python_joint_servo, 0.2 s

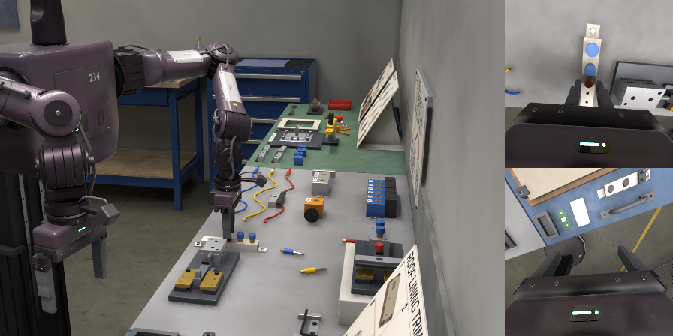R joints -22 121 14 124 -65 18 138, 384 -342 211, 0 0 -100, 0 -100 0, 110. L joints 94 69 -124 123 -63 -15 -26, 334 281 48, 0 0 -100, 24 -97 0, 28. Torso joints 810. Base. Camera 1018 -998 694, -41 86 -31, 90 43 -1
right.servo_j([-0.386, 2.115, 0.252, 2.157, -1.130, 0.312, 2.403])
right.gripper.move(0.110)
left.servo_j([1.639, 1.206, -2.159, 2.155, -1.103, -0.258, -0.451])
left.gripper.move(0.028)
torso.move(0.810)
base.move(0.000, 0.000, 0.000)

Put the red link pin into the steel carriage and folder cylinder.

right.servo_j([-0.381, 2.115, 0.252, 2.158, -1.133, 0.315, 2.402])
left.servo_j([1.597, 1.204, -2.134, 2.143, -1.094, -0.272, -0.461])
torso.move(0.809)
base.move(0.000, 0.000, 0.001)
